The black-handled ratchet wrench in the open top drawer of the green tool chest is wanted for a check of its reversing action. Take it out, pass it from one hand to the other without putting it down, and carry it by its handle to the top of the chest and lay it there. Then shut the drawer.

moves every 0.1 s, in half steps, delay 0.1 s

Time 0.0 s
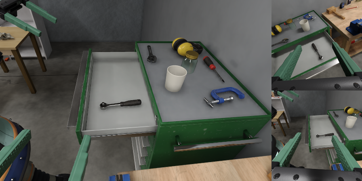C541 R471560287497528596599510500080e459609207 L433553384588545488481512403080e348588406

hold
L502502500502502500500
L504504499504506501496
L509510498508512500500
L513516497514518501500
L515522497518524502500
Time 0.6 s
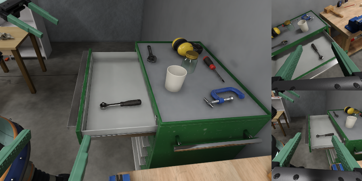C541 R471560287497528596599510500080e459609207 L435555383587546485474517405076e348588406

L519524496520528501497
L521526497522530501500
L521526497524530501500
L519526496524530501500
L519528496522530501496
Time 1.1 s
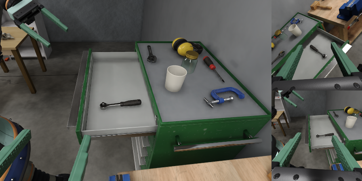C541 R472560287497528596599510500080e459609207 L440562382580553472449535421073e351589409

L519528496522530501500
L519528498524530501500
L519528498524530501500e525486518
L519528498522530501496e527488518
L521528499524530501500
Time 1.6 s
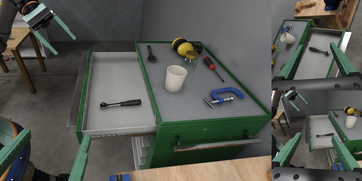C541 R471560287497528596599510500080e459609207 L446569382569561462429548449065e356586413

L519528498524530503500
L518528500524530503500
L518528500522530501497
L520528501522530501500
L520528501524530501500
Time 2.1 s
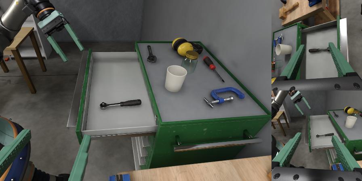C541 R471560287497529596599510500080e459609207 L451577381556572458418554483062e363580418

L518528500524530501500
L518528500522530501496
L520528502522530501500
L520528502524530501500
L520528502524530501500
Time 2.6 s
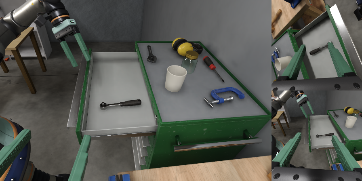C541 R471560287497529596599510500080e459609207 L457585382542582461417552520058e371573422

L518528502522530501497
L518528502522530501500
L520528502524530501500
L520528502524530501500
L520526504522530501496
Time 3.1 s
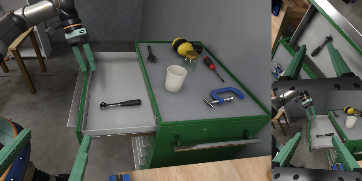C541 R471560287497529596599510500080e459609207 L462593382530590470428542554055e381566425

L520526504522528501500
L522526503524530501500
L522526503524530501500
L521526505522530501496
L520526504522530501500
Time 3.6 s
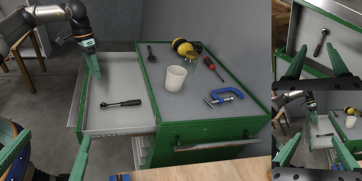C541 R472560287497528596599510500080e459609207 L468600383522596483447526581047e393561426

L521526505522530501500e538480494
L521528505522530501500
L521528505522530501500
L518538504520524502500
L518548504516518502500
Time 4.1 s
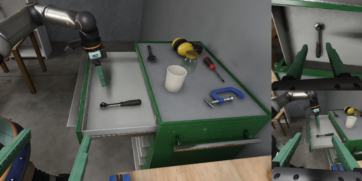C541 R471560287497529596599510500080e459609207 L474608384517599498472506596047e403557424

L514556503510512500500
L510560502504506499500
L504552501
L502534500
L500518500
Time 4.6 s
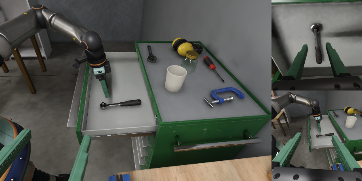C541 R472560287497529596599510500080e459609207 L477623385517599504480500598047e408559424

hold
L500502500
hold
L500500500500500500492
L502504500
L502512500500500500488
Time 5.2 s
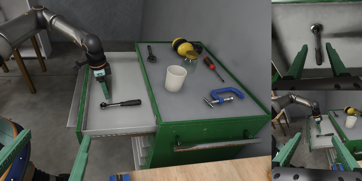C541 R472560287497528596599510500080e459609207 L477624385517598504480500598046e408560424

L506528501
L510546502
L510556502
L510558502
L510552502e517508496
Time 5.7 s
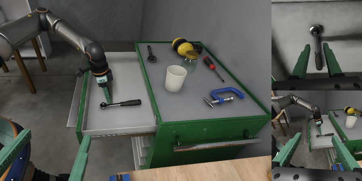C541 R472560287497529596599510500080e459609207 L479634386517599504480500598034e411562423

L506542501e515504495
L504528501
L502516500
L502506500
L500502500
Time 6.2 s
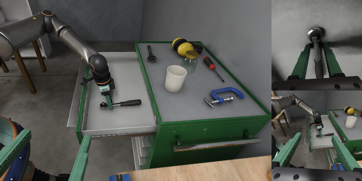C541 R472560287497528596599510500080e458608207 L481644386517599504480500598034e414564422

hold
L500500500500498500483
hold
L500500500500500500500
hold
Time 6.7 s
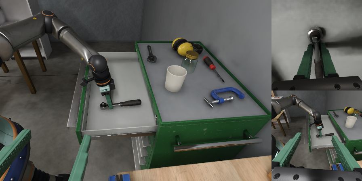C541 R471560287497528596599510500080e458608207 L481644386517598504479500598017e414564422

hold
L499500496500496500500
L498500491500490500500
L497500485500482500500
L495500478500474500500
